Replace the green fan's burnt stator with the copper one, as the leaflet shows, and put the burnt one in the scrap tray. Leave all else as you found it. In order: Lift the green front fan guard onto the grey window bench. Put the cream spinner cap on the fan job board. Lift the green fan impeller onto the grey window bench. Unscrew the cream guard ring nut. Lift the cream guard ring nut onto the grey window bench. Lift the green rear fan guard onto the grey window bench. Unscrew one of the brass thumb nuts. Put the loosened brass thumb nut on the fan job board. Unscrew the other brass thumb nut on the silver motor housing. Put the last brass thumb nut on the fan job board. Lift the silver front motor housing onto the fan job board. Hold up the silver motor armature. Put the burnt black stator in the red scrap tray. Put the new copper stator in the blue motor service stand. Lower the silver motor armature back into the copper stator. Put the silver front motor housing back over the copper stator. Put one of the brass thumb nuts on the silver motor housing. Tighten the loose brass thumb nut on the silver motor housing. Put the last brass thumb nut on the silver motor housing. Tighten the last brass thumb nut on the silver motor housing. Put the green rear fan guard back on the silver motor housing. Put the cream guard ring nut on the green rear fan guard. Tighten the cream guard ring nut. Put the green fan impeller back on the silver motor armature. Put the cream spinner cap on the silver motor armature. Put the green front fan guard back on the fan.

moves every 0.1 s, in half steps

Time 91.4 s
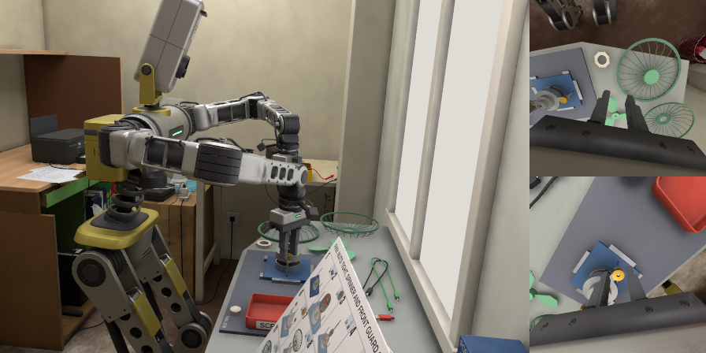C514 R520624534500600500430500429029e479551477 L520602603500600500548500588028e495542671

R500500500500504500500
hold
hold
R500500500500484500485
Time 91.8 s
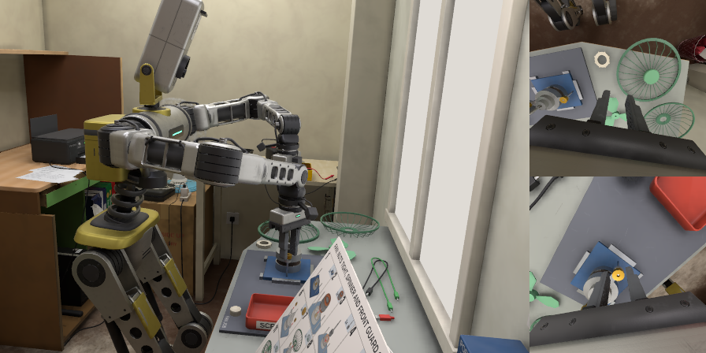C514 R520624534500600500430500428029e479551477 L520602603500600500548500588028e495542671

R499500498500464500500
R499500498500432500500
R500500500500404500500
R500500500500390500500
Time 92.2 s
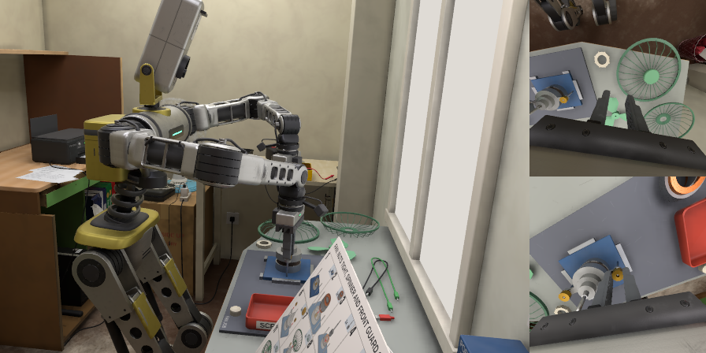C514 R520624534500600500479500402019e479552477 L520602603500600500548500588028e495542671

R500500500500388500500e501496502 Le500502500
R500500500500388500500
R500500500500388500500
R500500500500388500500
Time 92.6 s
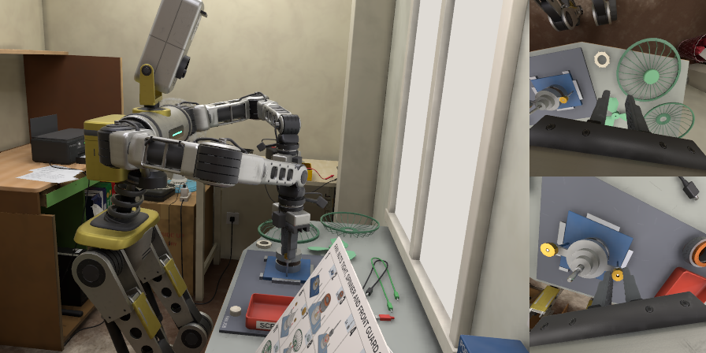C514 R520624534500600500558500418019e479551477 L520602603500600500548500588028e495542671

R500500500500388500500
R500500500500388500500
R500500500498388501500
R500500500498388501500e503494503 Le500502500
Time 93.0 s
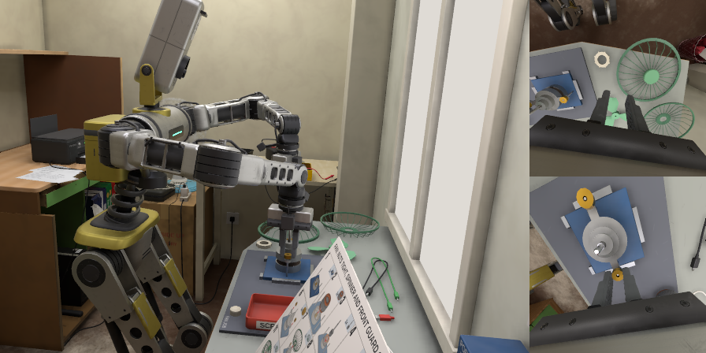C514 R520624534500600500599500487019e479552477 L520602603500600500548500588028e495542671

R500500500500388500500
R500500500500388500500
R500500500500388500500
R500500500500388500500
